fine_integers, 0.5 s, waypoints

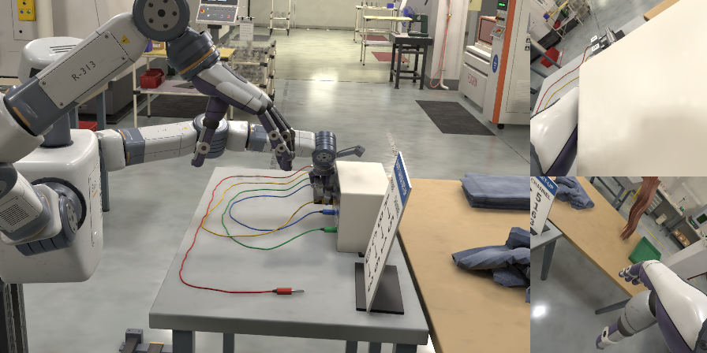R 398 -488 1313, 0 0 -100, 100 0 0, 96, tips 15 -12 123, 21 106 124, 4 106 125, -13 107 122, -28 104 102. L 747 475 907, 13 1 -99, -9 -100 -2, 8, tips 5 -31 123, 22 -53 124, 6 -55 124, -10 -43 56, -22 -42 51. Base. Camera 327 -1346 1562, 12 95 -30, 99 -11 3
39784,-48849,131303,22211,22191,48,9600,1493,-1203,12306,2111,10565,12424,394,10633,12532,-1255,10669,12163,-2808,10438,10221,74731,47474,90744,-31195,1446,-1975,787,547,-3091,12331,2174,-5294,12435,639,-5461,12400,-985,-4305,5593,-2185,-4159,5099,0,0,0

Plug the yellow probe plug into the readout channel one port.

40171,-48863,131174,22228,22208,9,9600,1492,-1200,12307,2113,10562,12425,393,10631,12533,-1256,10666,12164,-2809,10436,10223,75022,46994,90133,-31216,1532,-1629,1607,473,-2544,12338,2236,-5740,12460,628,-5895,12451,-996,-4329,5586,-2113,-4074,5169,0,0,0
